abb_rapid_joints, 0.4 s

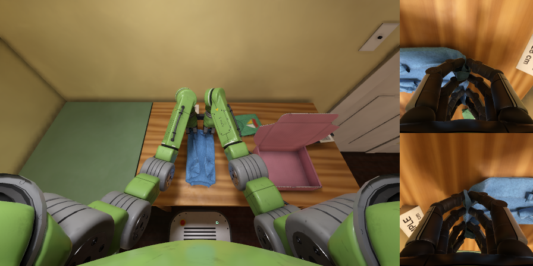R joints -16 4 58 39 142 120 -24, 563 -44 64, 6 7 -100, -100 1 -6, 0, tips 18 -5 148, 18 10 146, -18 8 148, -18 -7 148. L joints -17 16 28 66 52 -134 -113, 563 39 63, 6 -7 -100, 100 0 6, 0, tips 18 6 147, 18 -10 146, -18 -6 147, -18 8 147. Torso joints 715. Base. Head 0 57. Camera 103 0 748, 54 0 -84, 0 -100 0
T_ROB_R: MoveAbsJ [-16.2,4.5,58.2,39.0,142.1,120.0,-24.0], vmax, fine, tool0;
T_ROB_R: g_MoveTo 0.0;
T_ROB_R: Set_thumb [18.0,-4.8,147.6];
T_ROB_R: Set_index [18.4,10.4,146.2];
T_ROB_R: Set_middle [-18.4,8.5,147.7];
T_ROB_R: Set_ring [-18.4,-6.8,147.8];
T_ROB_L: MoveAbsJ [-16.7,15.7,28.1,66.4,52.5,-133.7,-112.9], vmax, fine, tool0;
T_ROB_L: g_MoveTo 0.0;
T_ROB_L: Set_thumb [18.1,5.9,147.4];
T_ROB_L: Set_index [18.4,-10.0,146.2];
T_ROB_L: Set_middle [-18.4,-5.7,147.5];
T_ROB_L: Set_ring [-18.4,8.3,147.4];
Set_torso [715.2];
Set_base [0.0,0.0,0.0];
Set_head [0.0,57.2];

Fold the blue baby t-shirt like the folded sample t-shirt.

T_ROB_R: MoveAbsJ [-17.6,-6.2,67.7,45.8,138.2,125.5,-26.2], vmax, fine, tool0;
T_ROB_R: Set_thumb [18.1,25.5,126.9];
T_ROB_R: Set_index [18.4,-29.6,119.2];
T_ROB_R: Set_middle [-18.4,-33.3,117.0];
T_ROB_R: Set_ring [-18.4,35.4,115.4];
T_ROB_L: MoveAbsJ [-18.3,6.6,37.0,73.0,57.6,-142.0,-105.6], vmax, fine, tool0;
T_ROB_L: Set_thumb [18.0,-25.2,126.7];
T_ROB_L: Set_index [18.4,29.8,118.6];
T_ROB_L: Set_middle [-18.4,36.2,115.5];
T_ROB_L: Set_ring [-18.4,-33.9,116.2];
Set_head [0.1,57.2];
